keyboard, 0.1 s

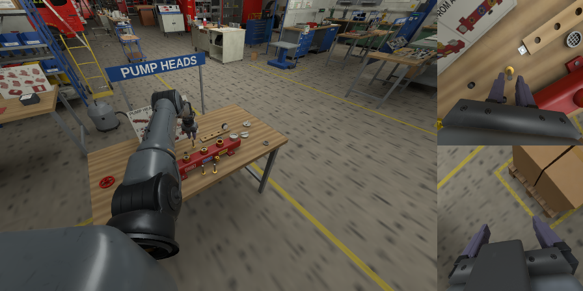R 204 756 -288, 47 88 4, 7 0 -100, 94. L -180 685 818, 3 99 15, 98 0 -19, 26. Base. Head 86 43. Camera 1609, 0 68 73, 100 0 0

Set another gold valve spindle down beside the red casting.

L> f9
